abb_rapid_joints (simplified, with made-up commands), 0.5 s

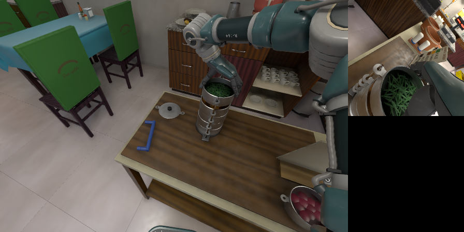R joints 118 11 -128 70 -73 104 -43, 593 -115 253, -8 0 -100, -8 -100 0, 96, tips 17 -23 118, 22 112 120, 3 110 125, -12 106 122, -28 103 103. Torso joints 664. Base. Head 7 49. Camera 132 7 602, 65 8 -75, 12 -99 0
MoveAbsJ [117.7,10.5,-127.9,69.5,-73.0,104.2,-42.6], v10, fine, tool0;
g_MoveTo 96.0;
Set_thumb [16.7,-23.1,118.3];
Set_index [21.6,111.6,120.5];
Set_middle [3.5,110.2,124.9];
Set_ring [-12.1,105.7,121.8];
Set_little [-28.5,102.6,103.3];
Set_torso [663.7];
Set_base [0.0,0.0,0.0];
Set_head [6.8,48.7];

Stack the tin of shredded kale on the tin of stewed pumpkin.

MoveAbsJ [115.7,10.6,-128.3,70.1,-73.9,102.5,-41.2], v50, fine, tool0;
Set_thumb [11.7,2.6,124.1];
Set_index [19.8,82.8,126.5];
Set_middle [6.4,88.3,126.8];
Set_ring [-11.1,96.8,123.8];
Set_little [-28.5,102.7,103.5];
Set_base [-0.2,0.0,0.0];
